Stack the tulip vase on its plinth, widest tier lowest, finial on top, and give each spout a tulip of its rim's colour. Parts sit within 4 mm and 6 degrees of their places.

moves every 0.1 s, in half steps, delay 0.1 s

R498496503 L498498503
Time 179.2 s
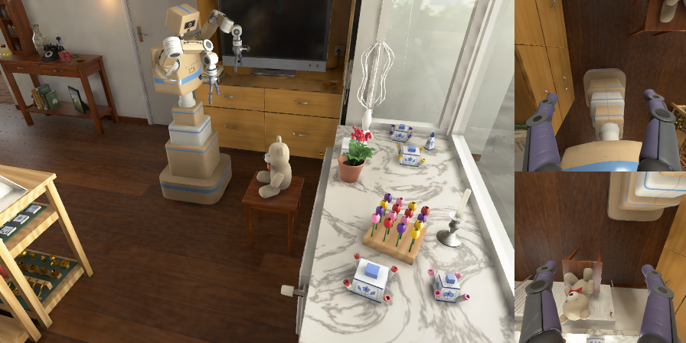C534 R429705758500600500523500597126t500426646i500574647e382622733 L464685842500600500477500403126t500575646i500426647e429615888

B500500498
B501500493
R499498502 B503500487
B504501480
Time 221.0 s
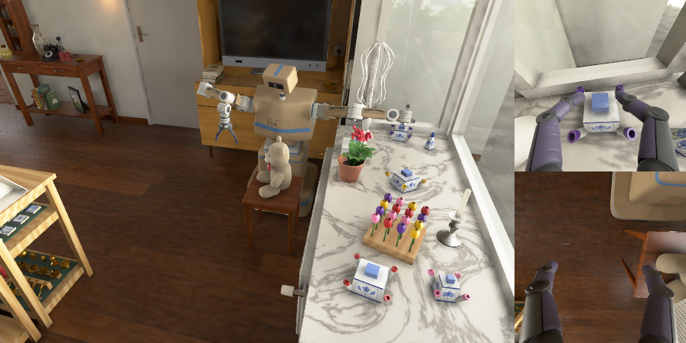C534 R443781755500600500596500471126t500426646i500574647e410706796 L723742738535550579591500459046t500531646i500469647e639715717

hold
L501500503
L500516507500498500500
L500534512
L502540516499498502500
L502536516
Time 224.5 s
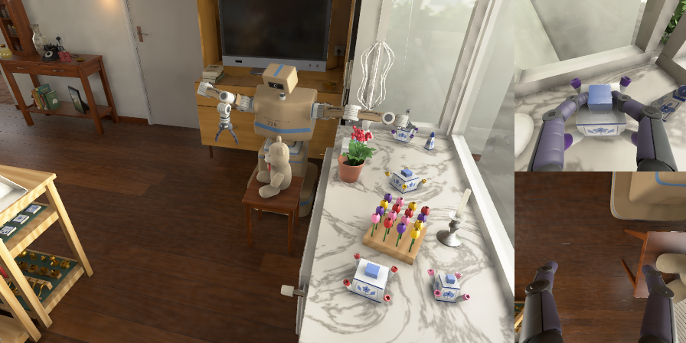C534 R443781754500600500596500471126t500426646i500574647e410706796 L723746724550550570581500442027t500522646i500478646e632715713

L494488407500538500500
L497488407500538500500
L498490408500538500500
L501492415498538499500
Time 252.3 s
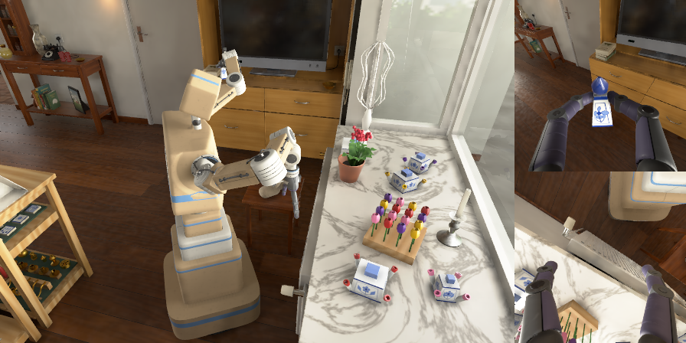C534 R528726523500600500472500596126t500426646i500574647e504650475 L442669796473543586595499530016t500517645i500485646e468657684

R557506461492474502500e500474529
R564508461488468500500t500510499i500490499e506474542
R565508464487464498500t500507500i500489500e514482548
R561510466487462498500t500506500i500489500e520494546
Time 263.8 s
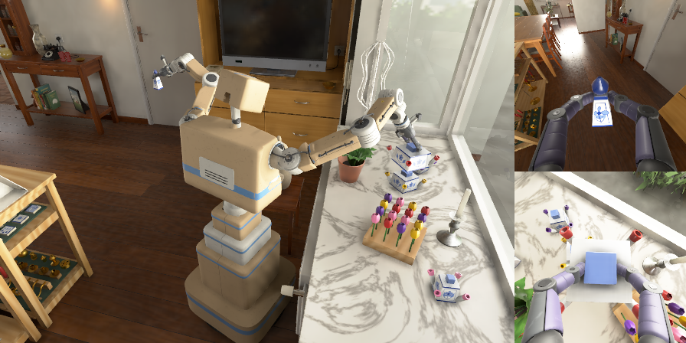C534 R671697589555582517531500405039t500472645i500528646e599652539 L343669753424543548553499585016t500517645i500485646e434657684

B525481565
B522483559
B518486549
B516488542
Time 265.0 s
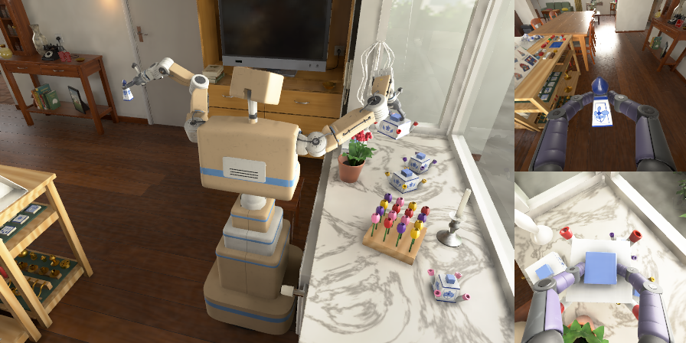C534 R675697657547582533558500418039t500472645i500528646e622652588 L313669715413543523526499597016t500517645i500485646e421657677

R490498508500498500500
R483504515500496500500
R482504517500496500500
R485502512500496500500
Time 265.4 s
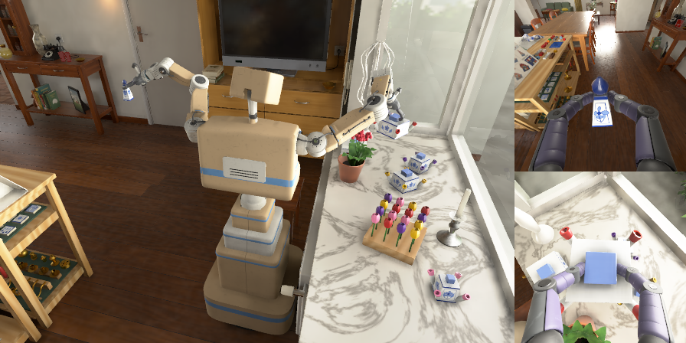C534 R674698659546582533559499419039t500472645i500528646e621652589 L314669715413543523526500597016t500517645i500485646e421657677

R489498505
hold
R497494498
hold
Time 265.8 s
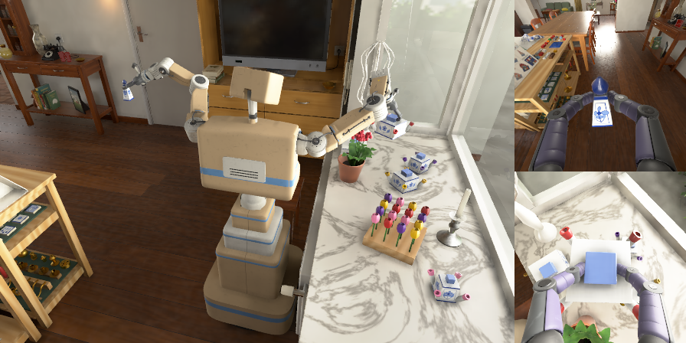C534 R672699661546582534560499420039t500472645i500528646e621653590 L314669715413543523526500597016t500517645i500485646e421657677

hold
hold
hold
R483504515501494498500
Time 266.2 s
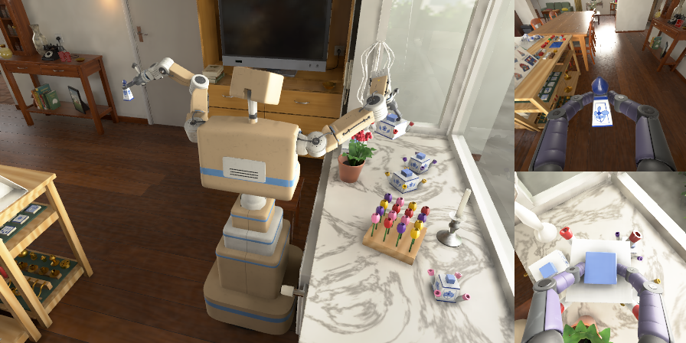C534 R672699662546582534560499420039t500472645i500528646e621653590 L314669715413543523526500597016t500517645i500485646e421657677

R469518537501488498500
R455530557500480500500
R449536567500474500500
R444538571502468501500
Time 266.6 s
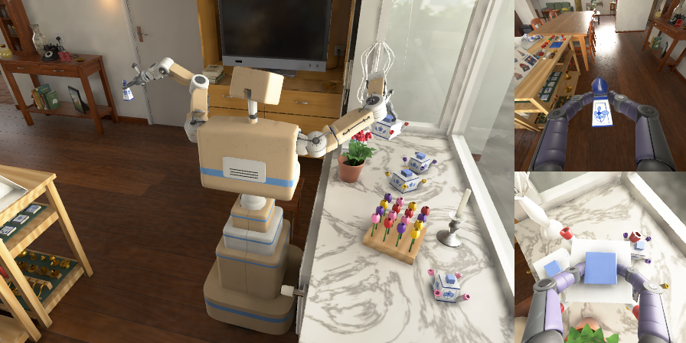C534 R667703669543582538566499425039t500472645i500528646e621655593 L314669715413543523526500597016t500517645i500485646e421657677

R445540569502464501500
R445542569502462501500
R445544569502462501500
R448544569503462499500
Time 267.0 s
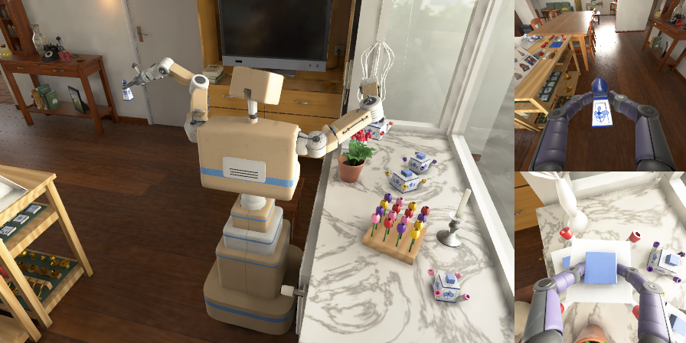C534 R656714685533582547583499444039t500472645i500528646e620659599 L314669715413543523526500597016t500517645i500485646e421657677

R449548567503464499500 Li500531483
R455546557500472500500
R463544545500478500500
R476536530503484499500
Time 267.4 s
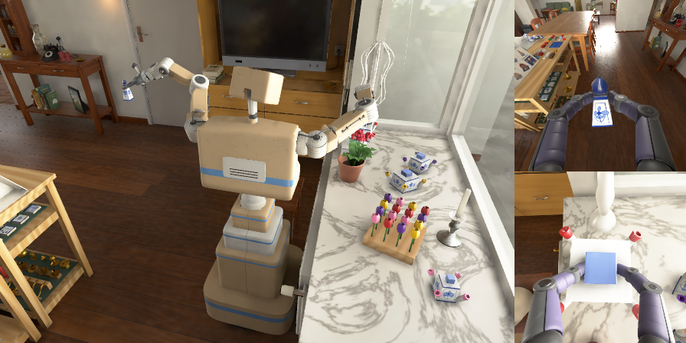C534 R645725699520582553594500466039t500472645i500528646e618664608 L314669715413543523526500597016t500517645i500485646e421657677

R487528513503490499500
R493514503
hold
R499494497
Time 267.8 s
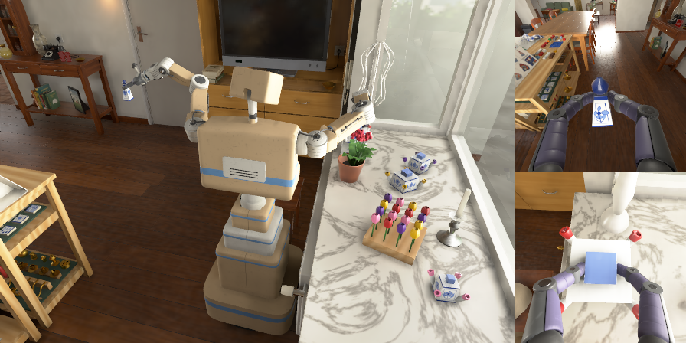C534 R641732704516582555596500473039t500472645i500528646e617668611 L313669715413543523526500597016t500517645i500485646e421657677

hold
hold
R498494496
hold
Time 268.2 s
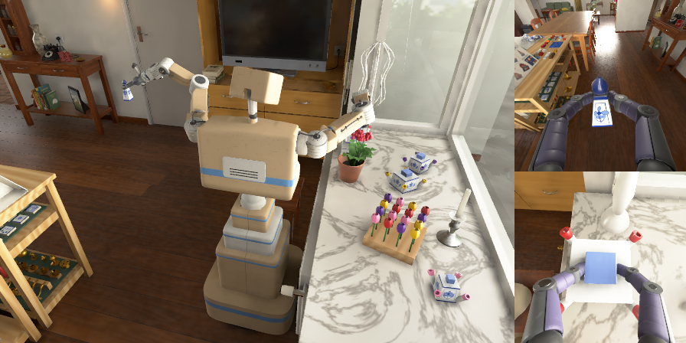C534 R642732704516582556596500473039t500472645i500528646e617669611 L313669715413543523526500597016t500517645i500485646e421657677

hold
hold
R499496497
R499500497
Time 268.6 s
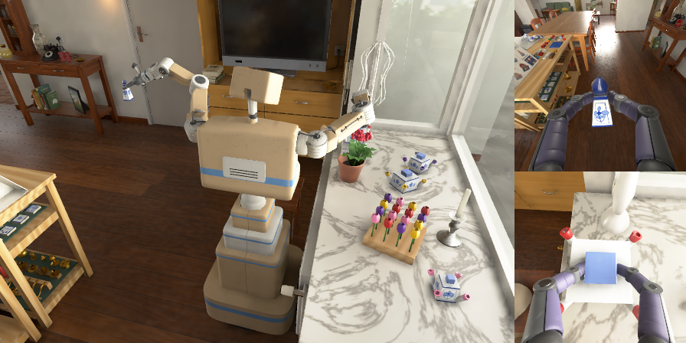C534 R641732704516582556596500473039t500472645i500528646e617669611 L313669715413543523526500597016t500517645i500485646e421657677

R499504497
R498506496
R498506496
R498506496
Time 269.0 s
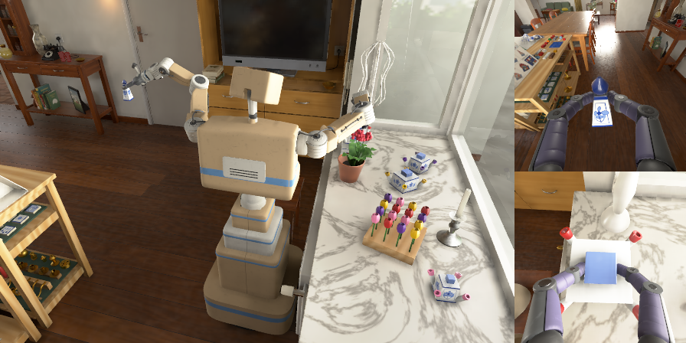C534 R642734704516582556596500473039t500472645i500528646e617670612 L313669715413543523526500597016t500517645i500485646e421657677

R498504496
R498504496
R498504496500500500500
R498506496
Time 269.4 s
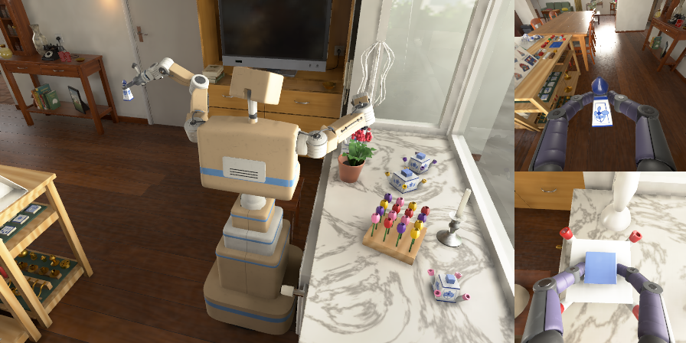C534 R642737704516582556596500473039t500472645i500528646e617671612 L313669715413543523526500597016t500517645i500485646e421657677

R498506496
R498506496
R499504497
R499504497
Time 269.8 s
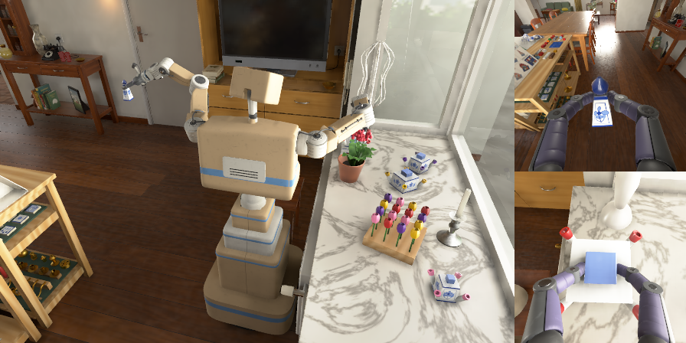C534 R641739704516582555596500473039t500472645i500528646e617672612 L313669715413543523526500597016t500517645i500485646e421657677

R498506496
R498492496
hold
hold
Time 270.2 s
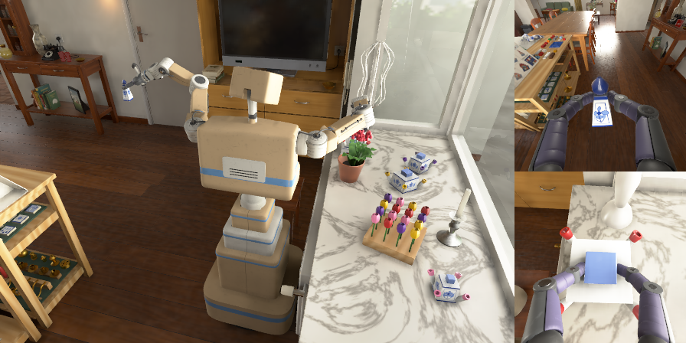C534 R641740704516582555596500473039t500472645i500528646e617673612 L313669715413543523526499597016t500517645i500485646e421657677

hold
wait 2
Rt500522493i500467488
R499498497t500511497i500484496
Rt500499500i500500501
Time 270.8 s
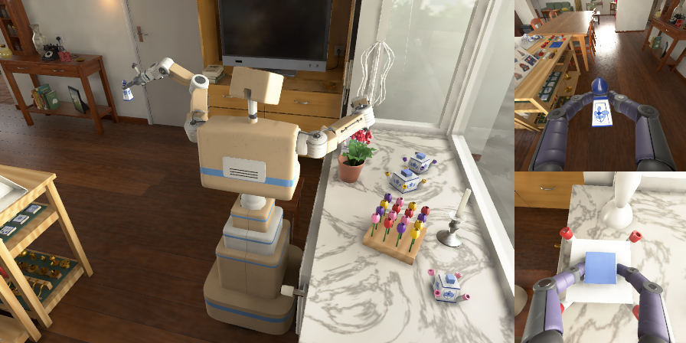C534 R641740705516582555596500473039t500472646i500528646e617673612 L313669715413543523526500597016t500517645i500485646e421657677

Rt500498500i500502500
Rt500496500i500504500
Rt500493500i500507499
Rt500493500i500507499
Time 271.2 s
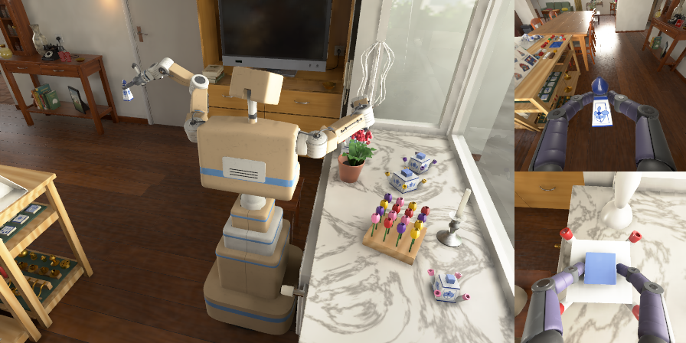C534 R642740705516582556596500473045t500469646i500531647e617673612 L313669715413543523526500597016t500517645i500485646e421657677

Ri500504500
Rt500498500
hold
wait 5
R498476492t500501500i500498500
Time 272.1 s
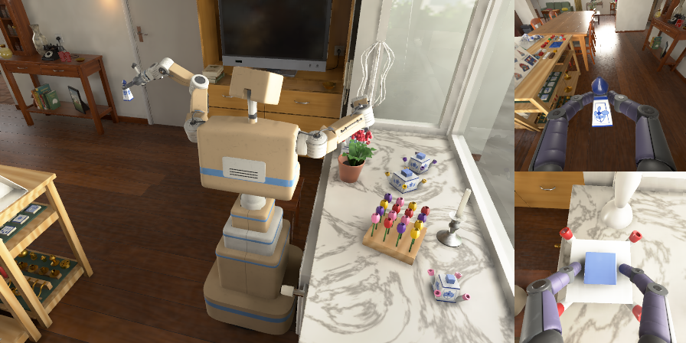C534 R641740705516582555596500473057t500463646i500537647e617673612 L313669715413543523526500597016t500517645i500485646e421657677

R499458487t500505500i500493499
R501452484500502500500t500501500i500499500
R509458482500504500500t500504499i500494499
R526456474501508498500t500499500i500502500
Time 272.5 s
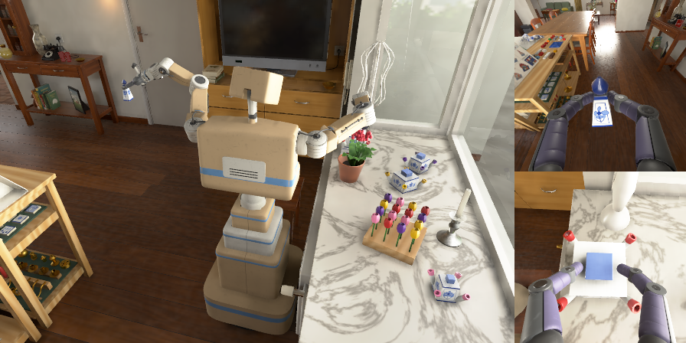C534 R642734703516582555596500473051t500465646i500533646e618669610 L313669715413543523526499597016t500517645i500485646e421657677

R544452462502512497500
R560448453505516496500t500499501
R568446447505520496500
R572446445505524496500
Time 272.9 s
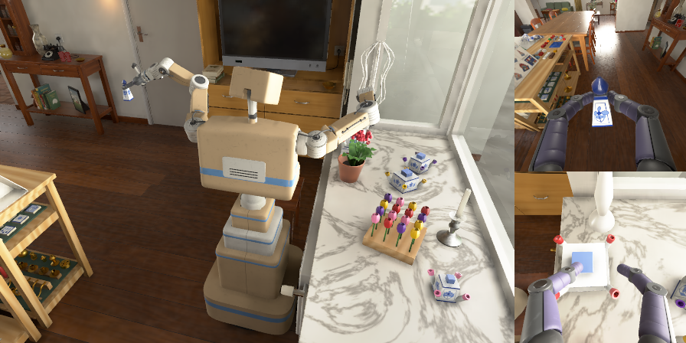C534 R650724696522580556594498465052t500465646i500534646e621665604 L313669715413543523526500597016t500517645i500485646e421657677

R577446445508526496500
R577448445509524494500
R574450446506522494500
R565456452503520495500
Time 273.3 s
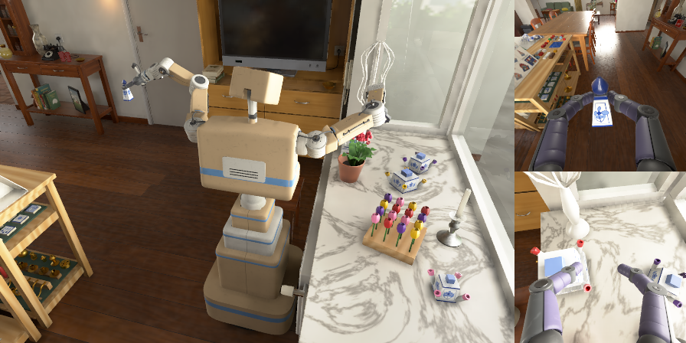C534 R667714685534576555586498449053t500465646i500534646e624663595 L313669715413543523526500597016t500517645i500485646e421657677

R552464460502514497500
R541470470502510497500
R529480478
R513488487
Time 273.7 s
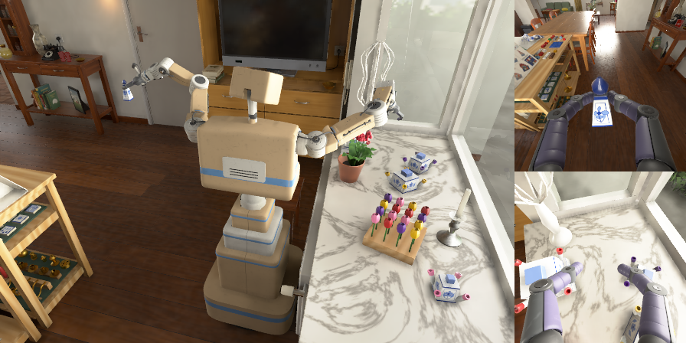C534 R679706677542574553580497440053t500465646i500535646e624661592 L313669715413543523526500597016t500517645i500485646e421657677

hold
hold
R498496499
hold
hold
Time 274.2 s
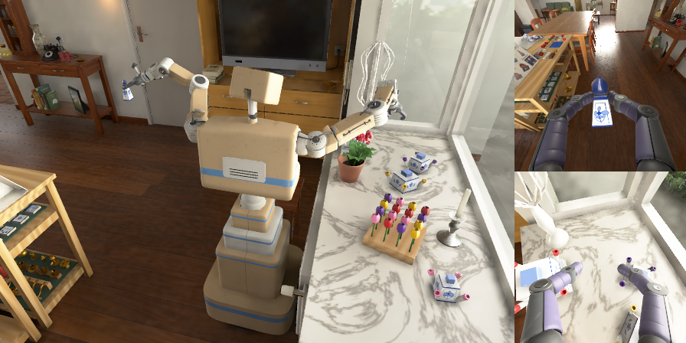C534 R681705675542574552580497440053t500465646i500535646e624660592 L313669715413543523526500597016t500517645i500485646e421657677

R498498496 B499501499
B493507491
B483517478
B473528465
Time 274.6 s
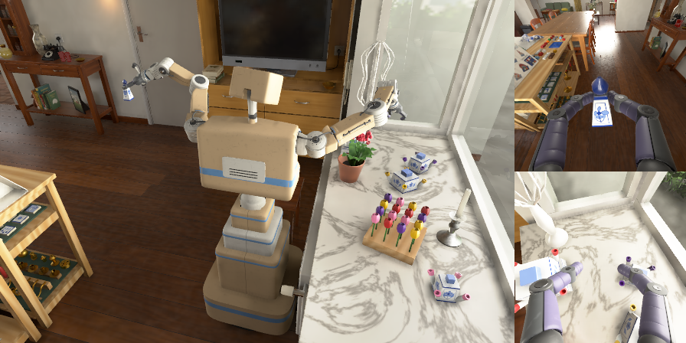C534 R681705673543574552579497439053t500465646i500535646e623660590 L314669717413543524527500596016t500517645i500485646e421657677

B467534459
B467534458
B473527466
B483517479
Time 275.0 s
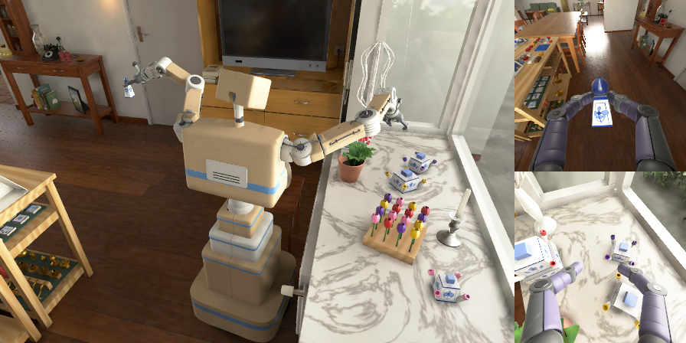C534 R673704643549574547572497431053t500465646i500535646e607660567 L312669726416543533537499593016t500517645i500485646e416657676

hold
hold
hold
hold
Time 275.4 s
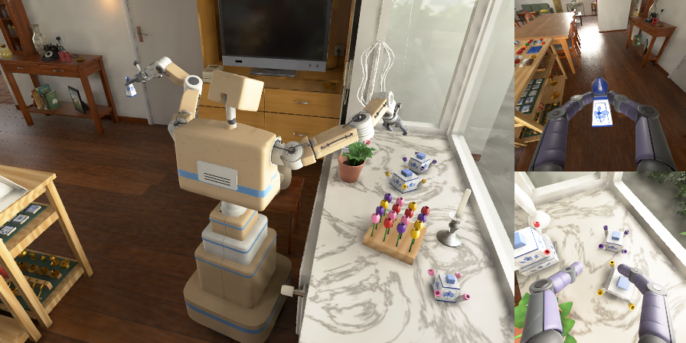C534 R670705634550574545569497428053t500465646i500535646e601660561 L314669731418543536540500591016t500517645i500485646e414657676

hold
hold
hold
hold
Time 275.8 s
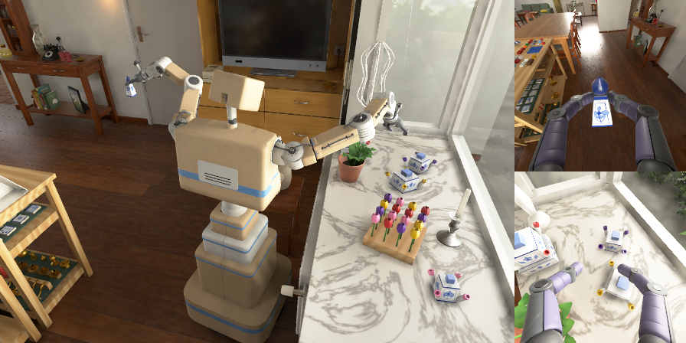C534 R670705633550574545569497428053t500465646i500535646e601660560 L314669730418543537540499592016t500517645i500485646e414657676

hold
hold
R505518482501506498500
R513544463504512498500
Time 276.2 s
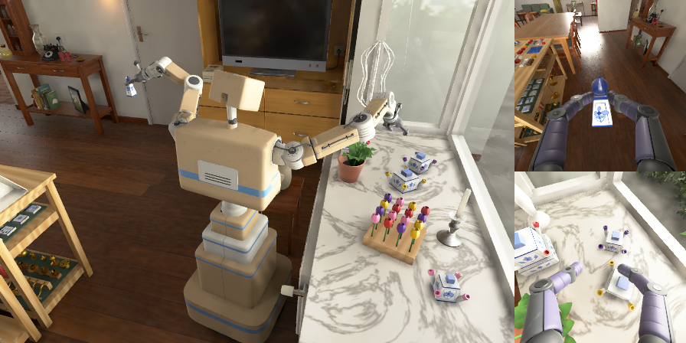C534 R670705633550574545569497428053t500465646i500535646e601660560 L314669730418543537540500592016t500517645i500485646e414657676

R521568447506520494500
R523578439507526493500
R523586439508530491500
R525588444508532491500
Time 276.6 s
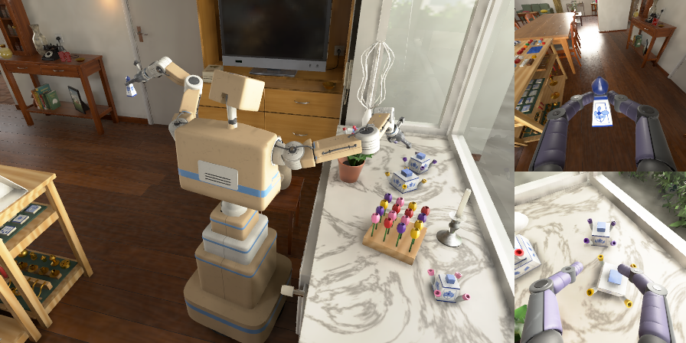C534 R675720622560570539557497418053t500465646i500535646e605669550 L314669730418543536540500592016t500517645i500485646e414657676

R524586453507528493500
R520576465506522494500
R516560479505514496500
R509540489504508498500
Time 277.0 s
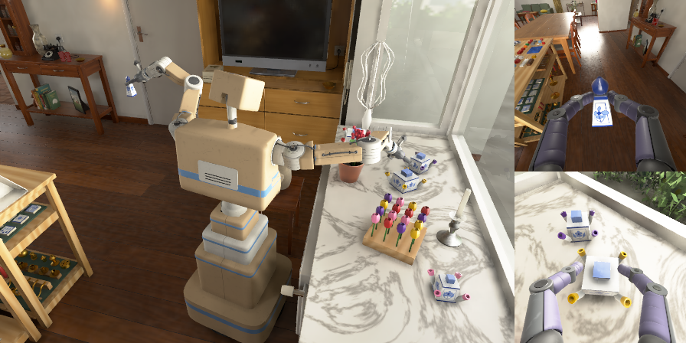C534 R681738614569565530540499408053t500465646i500535646e606678545 L314669730418543537540500592016t500517645i500485646e414657676

R505520496
R500506500501502498500
hold
hold
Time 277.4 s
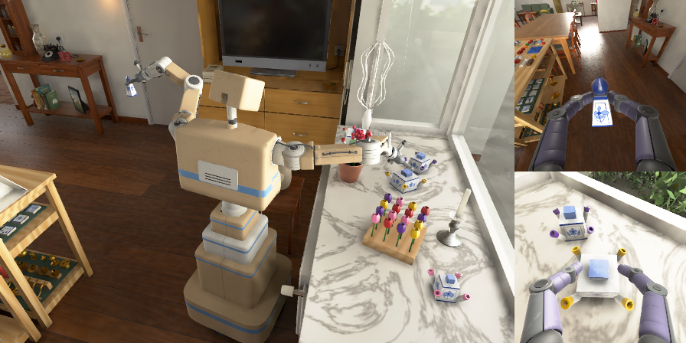C534 R682742613571564529537500407053t500465646i500535646e606680546 L314669730418543537540500592016t500517645i500485646e414657676

hold
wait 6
R503516502
R507536504500498500500
R509542504
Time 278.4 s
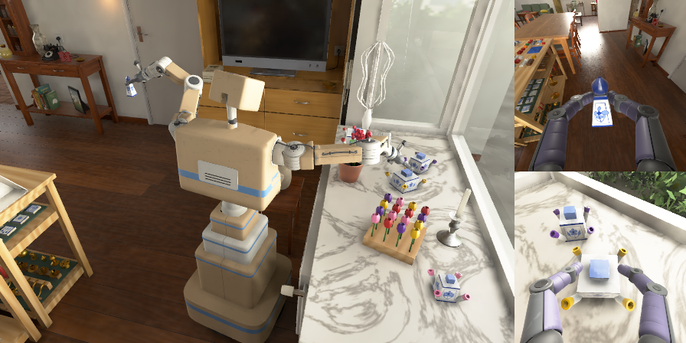C534 R682743614571564529537500407053t500465646i500535646e606680547 L314669730418543537540499592016t500517645i500485646e414657676

R509538504
R508532503
R504526501
R501514498
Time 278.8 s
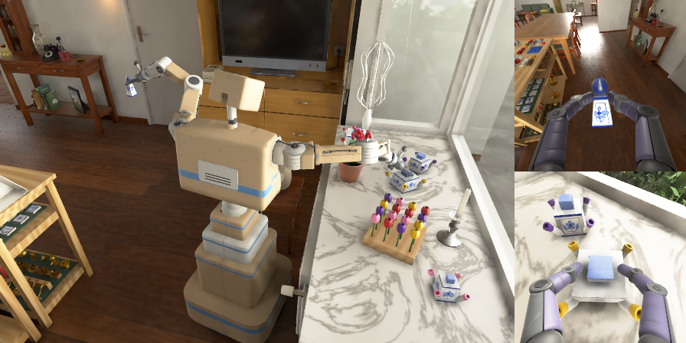C534 R685752615571564529538500408053t500465646i500535646e606684551 L314669730418543537540500592016t500517645i500485646e414657676

hold
hold
R498496499
Rt500505500i500496501
hold
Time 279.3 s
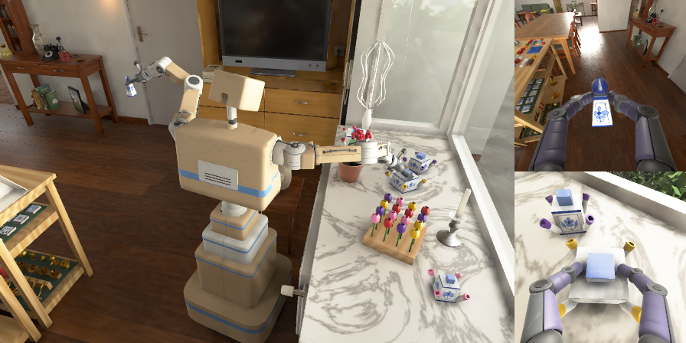C534 R685755615571564529538500408053t500465646i500535646e606685552 L314669730418543537540499592016t500517645i500485646e414657676

Rt500505500i500495501
Rt500506500i500495500
Rt500506500i500494500
Rt500506500i500494500
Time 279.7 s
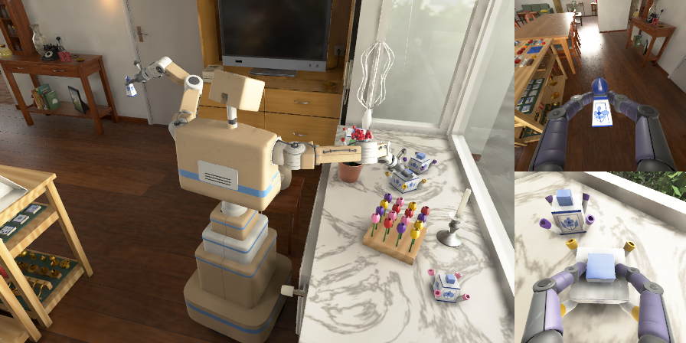C534 R685755615571564529538500408042t500471646i500530647e606685552 L314669730418543537540500592016t500517645i500485646e414657676

Rt500501500i500494500
Rt500506498i500492498
Rt500515495i500479493
Rt500523491i500469486
Rt500524490i500467485
Rt500525490i500466485
